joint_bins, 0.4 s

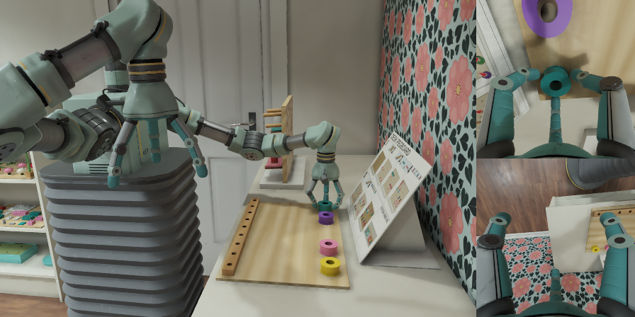R joints 143 77 -105 118 -128 156 104, 304 -411 351, 0 0 -100, 57 82 0, 142, tips 0 -82 147, 71 41 147, -71 41 147. L joints 60 20 -41 65 97 -135 101, 613 224 35, 0 0 -100, -91 -42 0, 57, tips 0 35 146, 32 -18 146, -32 -19 146. Torso joints 398. Base. Camera 568 -989 530, -20 94 -26, 98 19 -5

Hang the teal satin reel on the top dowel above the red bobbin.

128 128 128 128 128 128 128 255 128 128 128 128 128 128 128 128 128 128 128 128 128 128 128 128 78 128 127 127 126 129 127 130 129 127 128 128 128 128
